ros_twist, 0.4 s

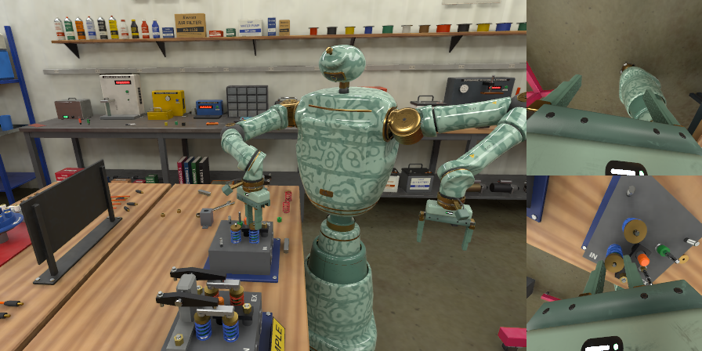R 526 -52 165, 0 1 -100, -18 -98 -1, 33. L 223 431 136, 0 0 -100, 30 -95 1, 110. Base. Camera 1199 555 661, -72 -60 -35, -64 77 -1

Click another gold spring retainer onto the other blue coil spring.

right_twist: {linear: {x: 0.001, y: 0.000, z: -0.013}, angular: {x: 0.00, y: 0.00, z: 0.00}}
right_gripper: {position: 0.000}
left_twist: {linear: {x: 0.000, y: 0.000, z: 0.000}, angular: {x: 0.00, y: 0.00, z: 0.00}}
left_gripper: {position: 0.110}
cmd_vel: {linear: {x: 0.000, y: 0.000}, angular: {z: 0.000}}
